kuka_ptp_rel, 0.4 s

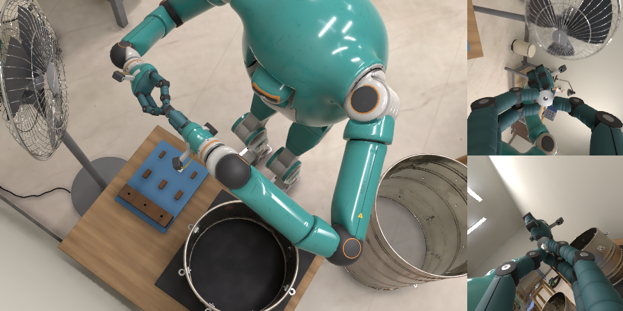R joints 27 38 1 122 132 -50 70, 407 -98 304, 14 95 29, 72 11 -68, 0, tips 0 -4 145, 12 8 147, -12 3 145. L joints 77 52 -38 120 -76 44 -7, 411 -71 316, -4 -95 -32, 23 -32 92, 17, tips 0 19 130, 12 -16 131, -12 -14 131. Torso joints 421. Base. Camera 644 344 1253, -27 -24 -93, -74 68 4

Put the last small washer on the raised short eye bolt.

L: PTP_REL {A1 0.25, A2 -0.75, A3 -0.51, A4 -0.28, A5 -0.91, A6 -0.48, A7 0.08}
L: GRIP(2.4)
